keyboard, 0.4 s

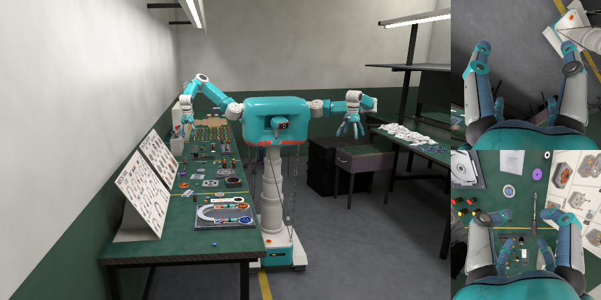R -244 469 1870, 1 100 0, -74 1 67, 63, tips 0 -38 123, 39 0 123, 0 38 123, -39 0 124. L 701 445 1687, 0 100 0, -100 0 -5, 126, tips 0 73 123, 73 0 123, 0 -73 123, -73 0 123. Base. Camera 1516, -1 30 96, 100 2 0

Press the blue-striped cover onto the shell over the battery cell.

R> x1 B -120 0 0.0
